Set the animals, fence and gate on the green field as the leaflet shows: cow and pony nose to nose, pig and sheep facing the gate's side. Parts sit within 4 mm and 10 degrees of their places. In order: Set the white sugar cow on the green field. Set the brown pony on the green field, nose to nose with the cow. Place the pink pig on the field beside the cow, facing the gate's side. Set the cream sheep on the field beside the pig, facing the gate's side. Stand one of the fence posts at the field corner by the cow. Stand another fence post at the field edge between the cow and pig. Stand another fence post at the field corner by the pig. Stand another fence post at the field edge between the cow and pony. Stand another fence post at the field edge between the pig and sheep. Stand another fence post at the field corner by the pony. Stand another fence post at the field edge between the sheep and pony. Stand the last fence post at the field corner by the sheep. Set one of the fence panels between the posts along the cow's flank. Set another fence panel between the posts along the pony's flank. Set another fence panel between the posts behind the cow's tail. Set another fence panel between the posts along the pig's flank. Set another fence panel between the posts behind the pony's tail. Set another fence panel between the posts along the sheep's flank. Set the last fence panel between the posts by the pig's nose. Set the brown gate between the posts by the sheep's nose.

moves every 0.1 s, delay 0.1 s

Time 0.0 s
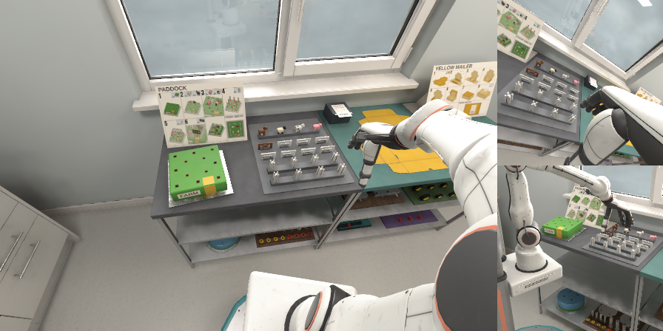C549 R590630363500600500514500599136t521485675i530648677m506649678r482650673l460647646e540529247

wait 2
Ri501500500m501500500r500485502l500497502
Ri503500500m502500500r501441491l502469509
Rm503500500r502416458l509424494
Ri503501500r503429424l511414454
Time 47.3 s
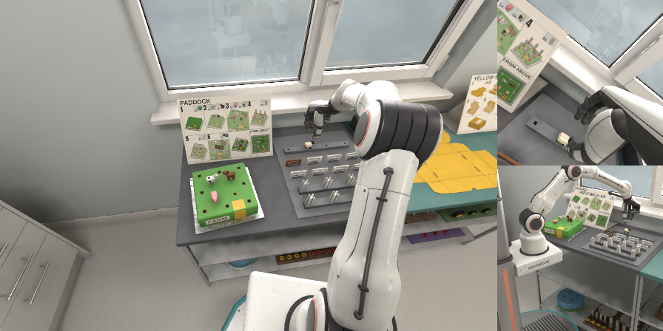C549 R574659438500600499485501599051t521530677i534602679m509602678r486557594l470555585e559557314

hold
hold
R499499499
hold
hold
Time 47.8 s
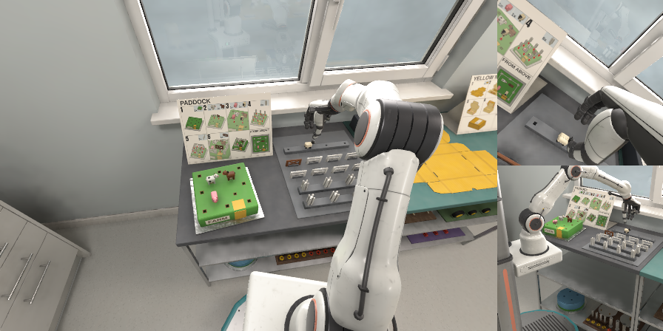C549 R574659438500600500485500599051t521530677i534602679m509602678r486557594l470555585e559556314

hold
R500502499e500504500
R500510499e500511500
R500517499e500518501
R500519499e500520501
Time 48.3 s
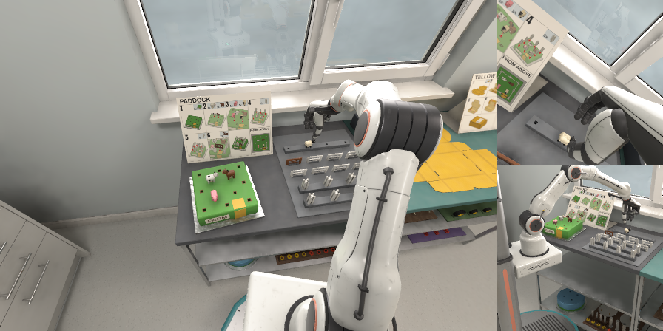C549 R574660438500600500485500599051t521530677i534602679m509602678r486557594l470555585e559556314

R500516499e500519500
R500511499e500514500
hold
hold
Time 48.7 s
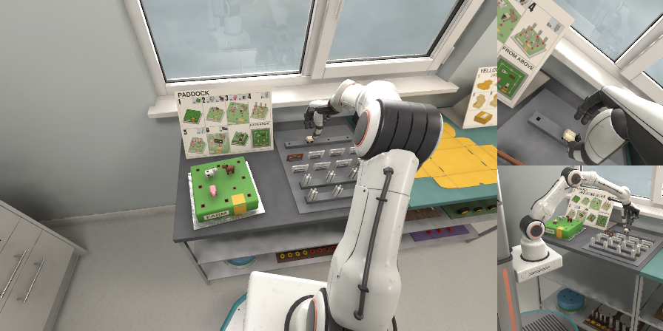C550 R574659438500600500485500599051t521530677i534602679m509602678r486557594l470555585e559556314

hold
hold
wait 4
R501505499t500505500i500493500m500495500
R501512499
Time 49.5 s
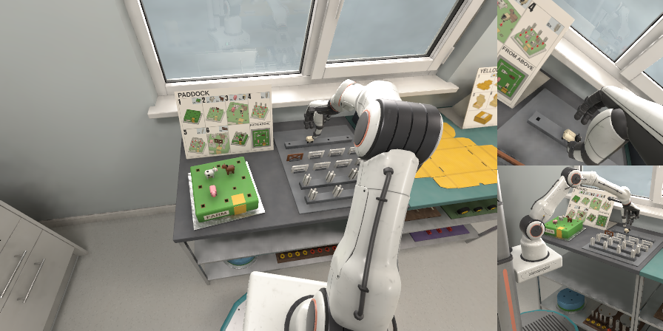C549 R574660439500600500485500599051t521530677i534602679m509602678r486557594l470555585e559557314

R500517499t500505500i500493500m500495500
R500518500t500504500i500493500m500495500
R500516499501499500500t500504500i500493500m500495500
R500512499t500504500i500493499m500495500
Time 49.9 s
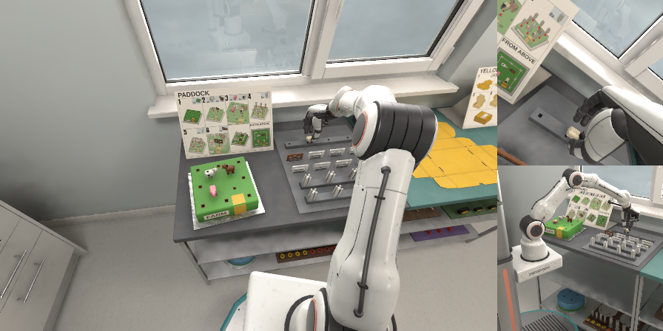C549 R574667439500600500485500599036t522537677i534592679m509595678r486557594l470555585e560559316

R501507499t500505500i500493499m500495500
Rt500505500i500494500m500495500
Rt500505500i500495500m500495500
Rt499505500i499501500m500495500
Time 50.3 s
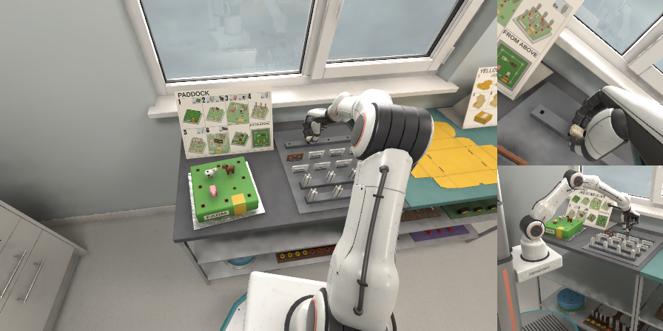C549 R574670439500600500485500599023t522542677i534585678m509589678r486557594l470555585e560560317

Rt499500500m500495500
Rm500498500
Rt500505498i500495499m499498498r500500499l500500499
Rt501510498i500493499m499498498r500500496l500501497
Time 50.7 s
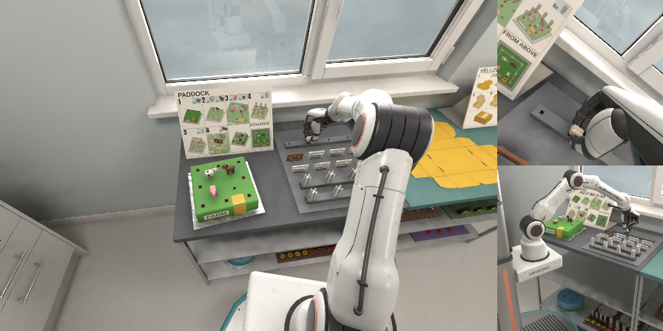C549 R574670439500600500485500599022t521543677i533586678m509585679r486557594l470555585e560560317

R500497499t501512497i499493498m500496498l501500496
R500490499m500495498r500500496l501501496
R499481498i499494498r500500496l501501496
R494473494500501500500r500500496
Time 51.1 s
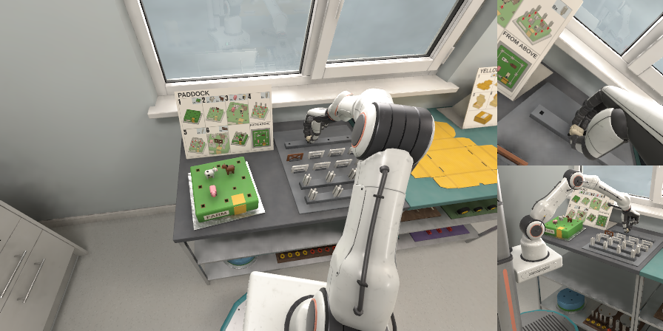C550 R574668439500600501485499599019t521545676i533584678m509585677r486557589l470556580e560558315

R486470487499502500500r500501496l500501497
R474476476499505500500r500501496l500501497
R466486469500510500500
R467494471500512500500i499493498r500501496l500501497
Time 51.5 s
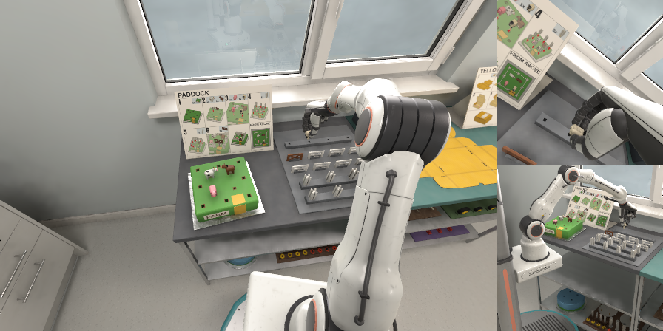C549 R566657431500600500491500600019t521545676i534584678m509585677r486557584l470558576e553548305

R473496476499512500500
R477498479498511500500r499501497l500501497
R478498480499511500500
R479498481499512500500r499502499
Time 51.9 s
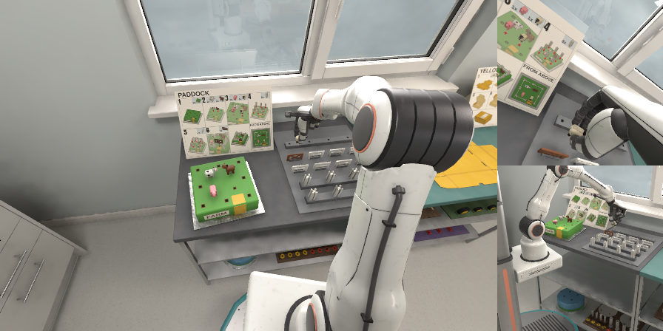C549 R556656422500600501507499600019t521545676i534584678m509585677r486558581l469559573e548542298

R480497482499511500500
R479497481499512500500
R477498479499513500500m500496499r500502499
R474498477499514499500
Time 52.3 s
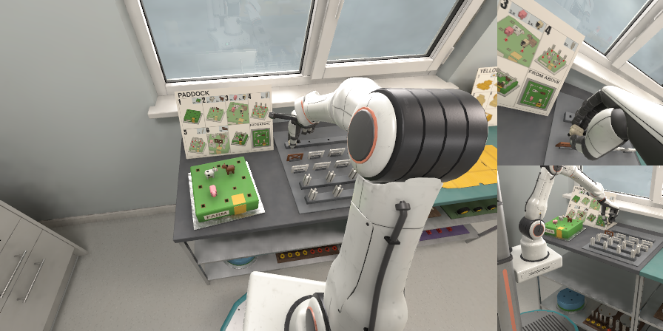C549 R546655413499600501528500596019t521545676i534584678m509585677r486560580l469559572e542538289

R472497474498516499500
R470497472499518500500
R469497471499519500500
R469497471499519500500
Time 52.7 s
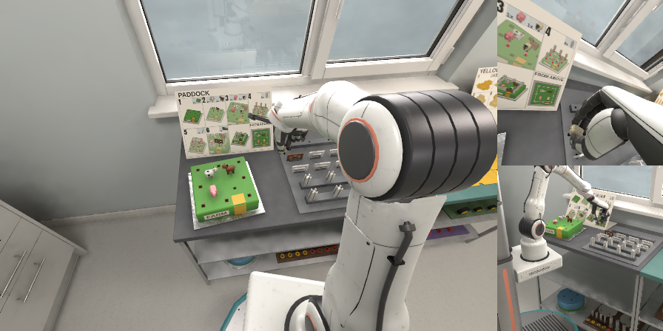C549 R533654402499600501552499585019t521545676i534584678m509586678r486561580l469559572e536535283

R469497471498518500500
R469497471498518500500
R469497471498518500500
R469498471498518501500
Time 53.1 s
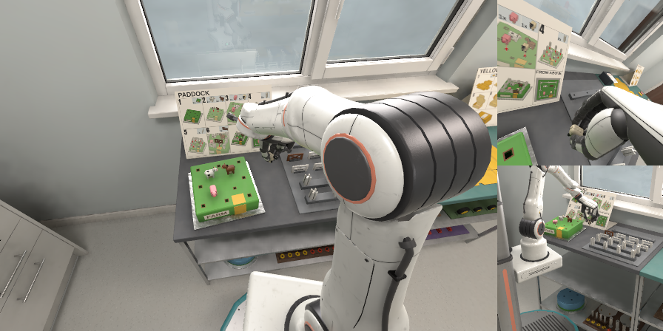C549 R522652392500600502572499570019t521545676i534584678m509586678r486561580l469559572e532535281

R469498472498518501500
R469498471498519501500
R468497470498518500500
R466497468498517500500
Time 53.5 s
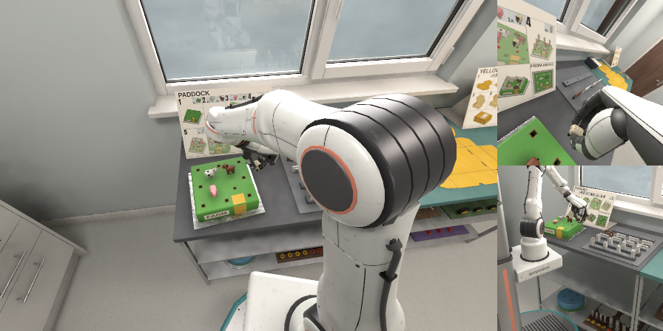C549 R508651379499600502588500547019t521545676i534584678m509586678r486561580l469559572e527535280

R464498467498515501500
R465500467498511501500
R473503474498506501500t502510498i498493498
R482504483498503501500
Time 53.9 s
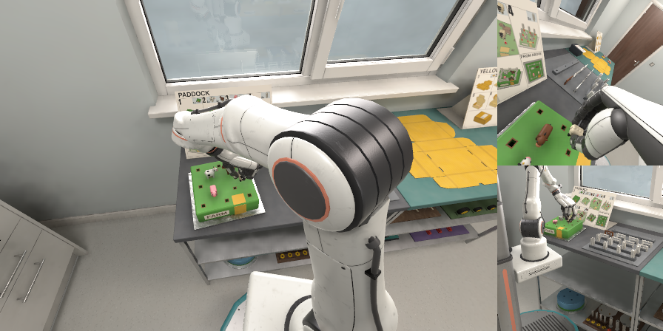C549 R491650364500600502597499525019t521545676i534584678m509586678r486561580l469559572e519537280

R492503491
hold
hold
hold
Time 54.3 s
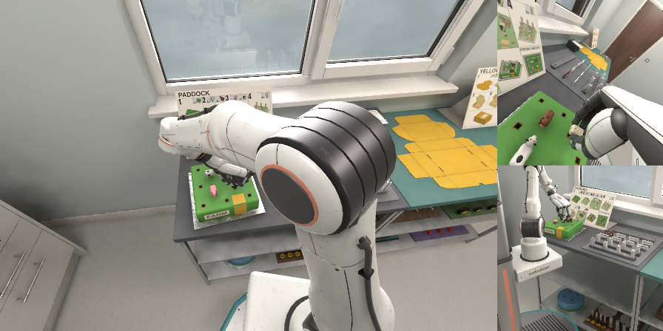C549 R488651361500600501597500523019t521545677i533584678m509585678r486561580l469559572e518538280

hold
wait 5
R502499499
hold
hold
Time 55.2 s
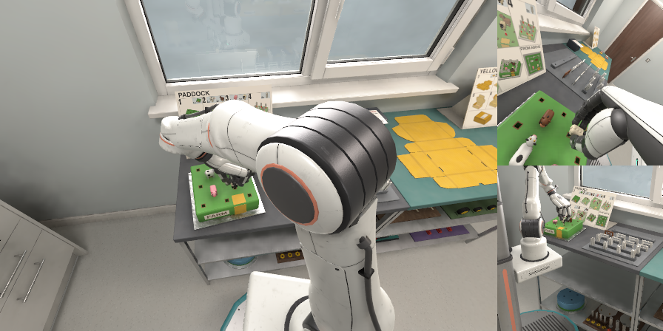C549 R488651361499600501597501523019t521545677i533584678m509585678r486561580l469559572e518538280

hold
R502501501
R503503501500501501500
R503504501
R502504500
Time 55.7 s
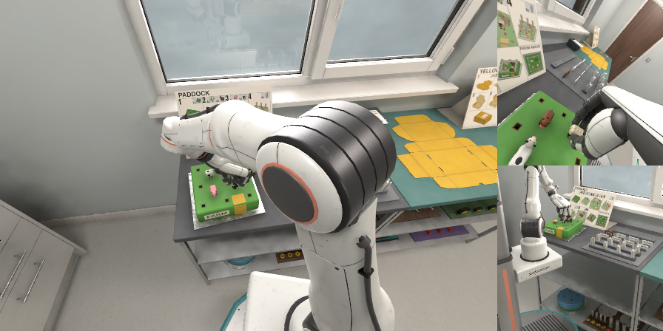C549 R489652362499600500597501522019t521545677i533584678m509585678r486561580l469559572e518538281

R501505499
R500506499
R500507499
R501507499
